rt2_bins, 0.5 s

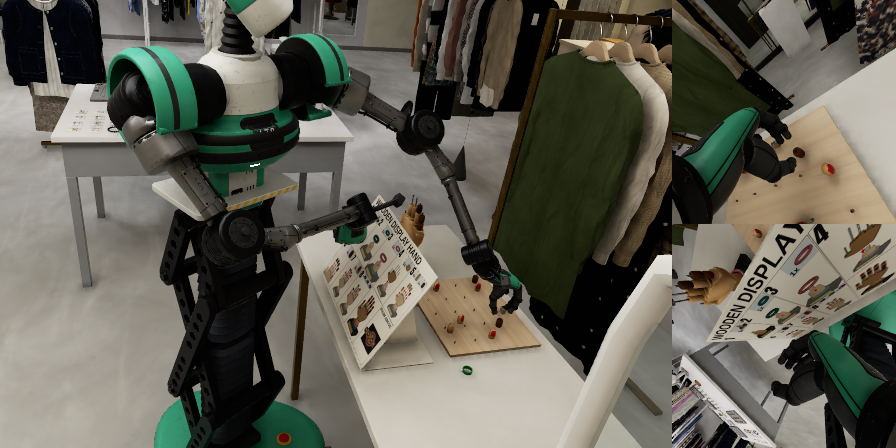R 99 292 260, -88 46 -12, 22 18 -96, 28, tips 15 25 124, 21 69 125, 4 68 125, -12 69 122, -28 71 109. L 485 526 72, 3 7 -100, -44 -89 -8, 29, tips 14 -25 124, 24 -69 125, 7 -69 125, -10 -40 66, -21 -39 60. Base. Camera 909 -697 937, -57 67 -48, 72 69 10

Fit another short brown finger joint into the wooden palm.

0 128 128 128 128 128 128 180 128 128 128 128 128 128 128 128 128 128 128 128 128 128 128 131 130 102 128 128 126 180 128 128 128 128 128 128 128 128 128 128 128 128 128 128 128 128 128 128
